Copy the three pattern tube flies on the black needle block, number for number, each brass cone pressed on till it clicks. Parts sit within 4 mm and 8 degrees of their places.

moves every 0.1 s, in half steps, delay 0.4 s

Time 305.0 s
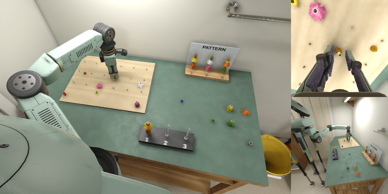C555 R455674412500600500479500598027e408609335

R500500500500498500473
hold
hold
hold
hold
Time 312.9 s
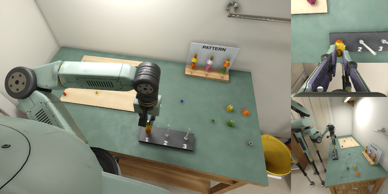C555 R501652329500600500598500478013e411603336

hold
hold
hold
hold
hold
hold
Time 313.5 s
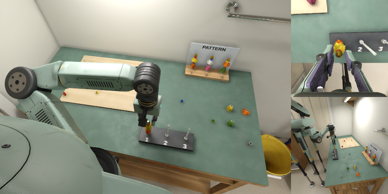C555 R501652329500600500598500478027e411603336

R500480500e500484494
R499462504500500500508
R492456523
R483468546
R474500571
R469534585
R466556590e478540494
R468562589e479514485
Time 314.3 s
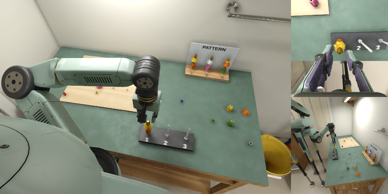C555 R501647330500600500598500478031e411600334

R470564583e484506486
R473564576
R480554555
R487542535
R493522514
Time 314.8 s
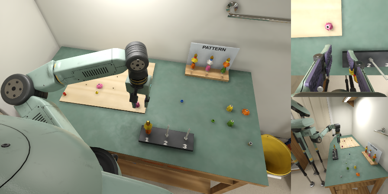C555 R492654353500600499598499478035e406608333

hold
hold
hold
hold
R502500499
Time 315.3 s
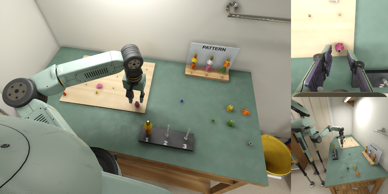C555 R487666366500600500598500478035e404613332

hold
hold
hold
R500524500
R500546500
R500542500
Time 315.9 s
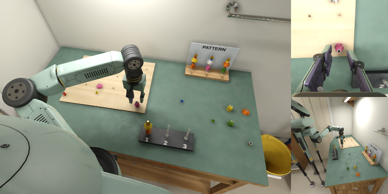C555 R488666366500600500598500478035e404613332

R500526500
R500514500
R500508500
hold
hold
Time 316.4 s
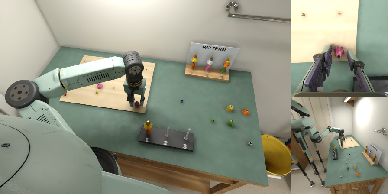C555 R488673366500600500598500478035e403616333

R500500500500500500465
hold
hold
hold
hold
hold
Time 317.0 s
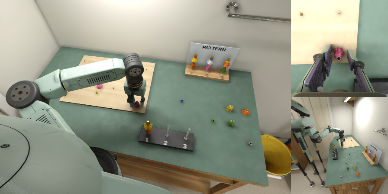C555 R488675366500600500598500478034e403617333

hold
hold
R500488500
R501474498
R511456487
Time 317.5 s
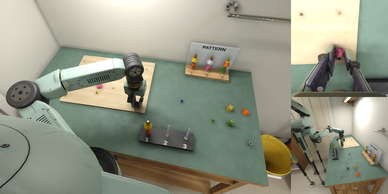C555 R488675366500600500598500478021e403617333

R523444471
R536438455
R545438444
R550440439
R551442436
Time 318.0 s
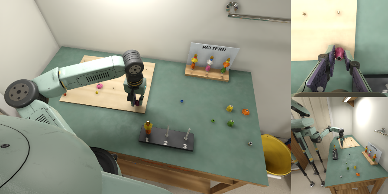C555 R488671365500600500598500478021e404615333

R553446436
R553448436
R555448434
R553452434
R553456434e561478527
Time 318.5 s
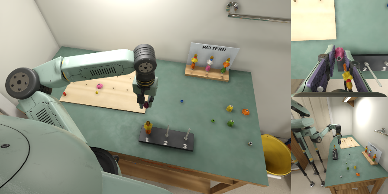C555 R499655352500600501598500478021e412603336

R548462441e561486527
R538478457e548486518
R525494470e534500518
R512500484e518510514
Re506508507
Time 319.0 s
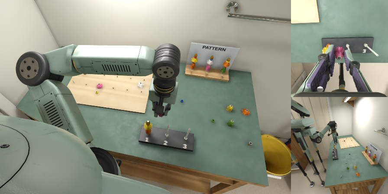C555 R513641334500600501598500478021e426593341

hold
R500500500
R500504500
R501518502
R501534502
